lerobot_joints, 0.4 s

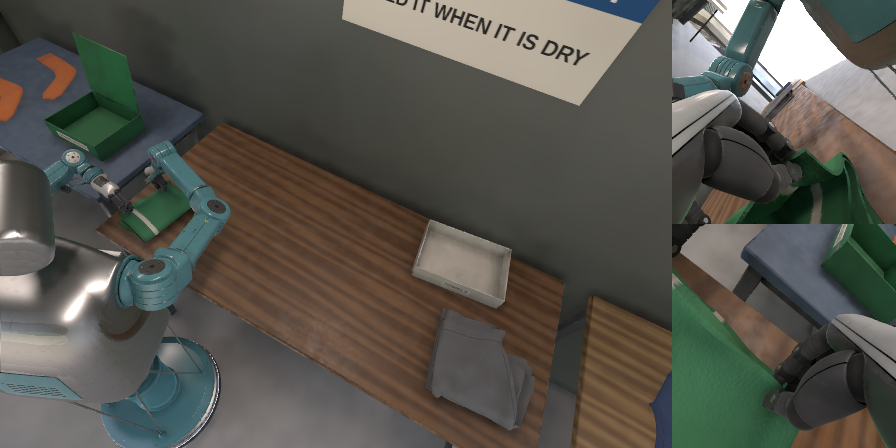R joints 74 11 -63 70 64 -74 -8, 566 -10 82, -9 -15 -98, 51 84 -18, 0, tips 17 42 123, 21 58 125, 3 56 125. L joints 56 26 -46 73 116 -90 -83, 445 73 94, -23 -47 -85, 38 76 -53, 0, tips 16 -46 121, 21 -57 125, 4 -54 124. Torso joints 288. Base. Camera -272 -606 1166, 58 -4 -81, 7 -99 10
{"right_j1.pos": 73.9, "right_j2.pos": 11.2, "right_j3.pos": -63.1, "right_j4.pos": 70.4, "right_j5.pos": 63.9, "right_j6.pos": -74.2, "right_j7.pos": -8.4, "right_grip.pos": 0, "right_thumb_x.pos": 16.7, "right_thumb_y.pos": 41.5, "right_thumb_z.pos": 122.7, "right_index_x.pos": 20.7, "right_index_y.pos": 57.6, "right_index_z.pos": 125.4, "right_middle_x.pos": 3.2, "right_middle_y.pos": 55.7, "right_middle_z.pos": 124.9, "left_j1.pos": 55.8, "left_j2.pos": 26.3, "left_j3.pos": -45.9, "left_j4.pos": 73.0, "left_j5.pos": 116.5, "left_j6.pos": -89.8, "left_j7.pos": -83.4, "left_grip.pos": 0, "left_thumb_x.pos": 16.5, "left_thumb_y.pos": -46.0, "left_thumb_z.pos": 121.4, "left_index_x.pos": 20.8, "left_index_y.pos": -57.1, "left_index_z.pos": 125.0, "left_middle_x.pos": 4.3, "left_middle_y.pos": -53.7, "left_middle_z.pos": 123.8, "t1.pos": 288.3, "forward.pos": 0.0, "left.pos": 0.0, "turn_left.pos": 0.0}

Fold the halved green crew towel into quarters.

{"right_j1.pos": 74.4, "right_j2.pos": 6.6, "right_j3.pos": -64.9, "right_j4.pos": 62.3, "right_j5.pos": 62.8, "right_j6.pos": -74.3, "right_j7.pos": -10.0, "right_grip.pos": 0, "right_thumb_x.pos": 20.4, "right_thumb_y.pos": 74.4, "right_thumb_z.pos": 104.4, "right_index_x.pos": 19.3, "right_index_y.pos": 32.2, "right_index_z.pos": 113.2, "right_middle_x.pos": 5.1, "right_middle_y.pos": 43.4, "right_middle_z.pos": 118.9, "left_j1.pos": 54.5, "left_j2.pos": 24.3, "left_j3.pos": -44.7, "left_j4.pos": 63.1, "left_j5.pos": 118.5, "left_j6.pos": -94.0, "left_j7.pos": -91.5, "left_grip.pos": 0, "left_thumb_x.pos": 20.3, "left_thumb_y.pos": -74.9, "left_thumb_z.pos": 104.4, "left_index_x.pos": 19.6, "left_index_y.pos": -32.3, "left_index_z.pos": 112.8, "left_middle_x.pos": 4.9, "left_middle_y.pos": -43.9, "left_middle_z.pos": 118.5, "t1.pos": 288.3, "forward.pos": 0.0, "left.pos": 0.0, "turn_left.pos": 0.0}
